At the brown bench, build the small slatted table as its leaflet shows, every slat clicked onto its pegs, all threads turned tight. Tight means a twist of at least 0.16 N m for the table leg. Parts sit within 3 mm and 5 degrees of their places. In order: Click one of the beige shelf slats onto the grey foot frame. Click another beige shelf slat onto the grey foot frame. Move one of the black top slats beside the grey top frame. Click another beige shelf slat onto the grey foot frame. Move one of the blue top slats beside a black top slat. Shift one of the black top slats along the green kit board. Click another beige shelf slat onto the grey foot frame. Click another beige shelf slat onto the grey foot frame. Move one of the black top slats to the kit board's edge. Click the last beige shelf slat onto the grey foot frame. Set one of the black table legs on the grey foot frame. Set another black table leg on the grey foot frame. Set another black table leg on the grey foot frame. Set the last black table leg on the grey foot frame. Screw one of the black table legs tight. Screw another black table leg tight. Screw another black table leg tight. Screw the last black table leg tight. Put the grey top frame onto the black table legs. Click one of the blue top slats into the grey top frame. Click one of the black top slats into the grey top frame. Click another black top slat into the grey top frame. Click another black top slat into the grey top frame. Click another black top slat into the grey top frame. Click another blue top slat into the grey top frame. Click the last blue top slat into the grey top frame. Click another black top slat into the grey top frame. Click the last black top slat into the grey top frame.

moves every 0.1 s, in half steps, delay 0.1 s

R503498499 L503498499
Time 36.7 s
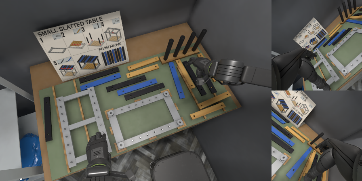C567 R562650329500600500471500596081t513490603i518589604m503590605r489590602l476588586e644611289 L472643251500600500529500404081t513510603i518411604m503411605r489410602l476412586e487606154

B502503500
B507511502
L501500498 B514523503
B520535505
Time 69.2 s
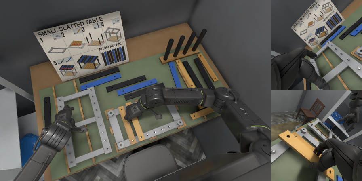C567 R497693289500600497406499466024t513519605i521556606m506556605r491536547l482535543e592652297 L430671283500600500534500406081t513511603i520411604m506411605r492466555l482467550e409621191

hold
hold
R500510500504500501500
R497520501506500502500
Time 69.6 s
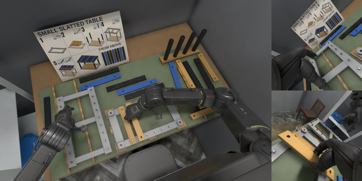C567 R497693289500600497406499466024t513519605i521556606m506556605r491536547l482535543e592652297 L430671283500600500534500406081t513511603i520411604m506411605r492466555l482467550e409621191

R498522499
R500516500
R503510499501502504500
R504508499498502510500
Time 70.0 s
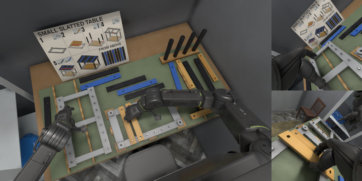C567 R496697290500600500406499466024t513519605i521556606m506556605r491536547l482535543e591653296 L430671283500600500534500406081t513511603i520411604m506411605r492466555l482467550e409621191

R506508500495500515500
R506508500493500519500
R506506500495500515500
R504502499
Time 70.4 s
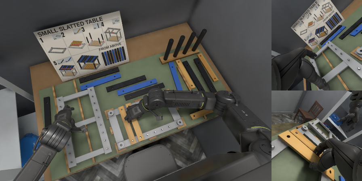C567 R496698290491600497406491466024t513519605i521556606m506556605r491536547l482535543e594654294 L430671283500600500534500406081t513511603i520411604m506411605r492466555l482467550e409621191

hold
Rm499488495l500501499
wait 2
R503500499t501513498i499494499m499494498 L518504515t500495501i500508501m500506500
Rt500501500i500500501m501500500l500499501 L535510534t500489501i500514501m500511500
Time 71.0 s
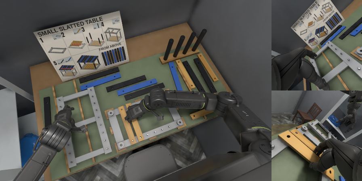C567 R496699290489599496406488467024t513519605i521556606m506556605r491536547l481535543e596655293 L430671283500600500534500406081t513511603i520411604m506411605r492466555l482467550e409621191

Rt500499500i500501500m500501500 L559518560t500489501i500513500m500512500
R502498501t500499500i500501500m500502500 L578524579t500488500i500511500m500512500
R502492501501500496500t500499500i500502499m500502500 L590528592t500488500i500511500m500512500e541586617
R503486499503500492500t500498499i500503499m500502499 L595528596t500488500i500505500m500511500e539554627
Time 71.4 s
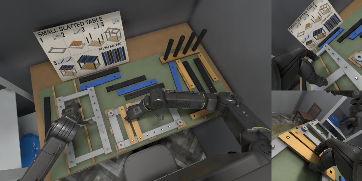C567 R496699290489599496406489467029t513516605i521557606m506558605r491536547l481535543e596655293 L438674291500600499534499406060t513498605i520427605m505424605r492466555l482467550e412634201

R503480497505500487500t500496499i500507499m500505500r500499503l501499502 L597528597t500495500i500505500m500505500e533522631
R506480494506500483500t500498500i499506500l501499503 L597530597t500496500m500504500e535506632
R515486493507500481500i499503500r501498503 L594530598t500497500e540494631
R526492492508500479500t500501500r500499504l501498503 L594530598t501485497i500508499m500508498r500500498l500500499e547486628
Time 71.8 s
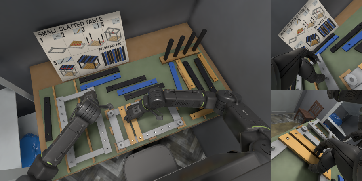C567 R497696290495600498406495466037t513513604i521563605m506562605r491535549l482534545e594653295 L453679307500600499534499406041t513488605i520435605m505434605r492466555l482467550e419641222

R535500491508500479500r500499504 L592528597t500498500i500501500m500501500r500499500l500499500e561494620
R535504491507500481500t500501500l501499502 L595528596t500503500i500498500m500498500r500500501l500500501e576506608
R526510492r500500502 L595530596r500500501l500500501e590516599
R515512495 L593530595e597516590
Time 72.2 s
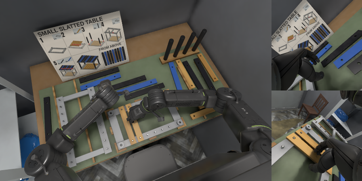C567 R502696289507600503406507467037t513514605i520564606m506563605r492533554l482532548e594652297 L468684324500600499534499406033t513483604i520437605m505437605r492466555l482467550e428640243

R508518496r500500501l500501501 L587532589e598512580
R503520497 L576532579
R503522499m499501500 L554534556
R503524499l500500501 L531536532503500499500
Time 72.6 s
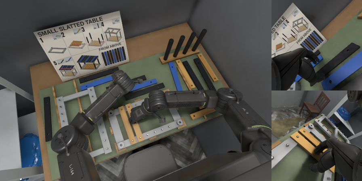C567 R503698288509600503406509467036t513515605i520563605m506563605r492533555l482532549e595652296 L483690339500600499534499406038t513486604i520435605m505435605r492466556l482467550e444642257

L512528513
R504522499m500503501 L502518505
R504522499502500494500
Ri501503502m500504502
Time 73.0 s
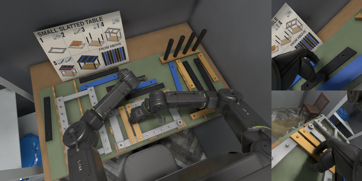C567 R503698288507600503406508467034t513515605i519562604m505561604r492533555l482532550e595652296 L487694344500600500534500406038t513486604i520435605m505435605r492466556l482467550e450643260

Rm500505502
Ri501504502
R506522500m500506502
Ri501505502m500507502
L496500501
Ri501505502
Ri501505501m500507501
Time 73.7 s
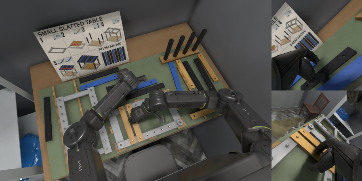C567 R503698288507600503406508467035t513514605i520562605m505562605r492533555l482532550e595652296 L487695344500600500534500406038t513486604i520435605m505435605r492466556l482467550e450643260

Ri501506501
Rm501507501
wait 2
R506500500502502494500t500501500i501503501m500502501 L499516497
R511482504502506494500 L497532497
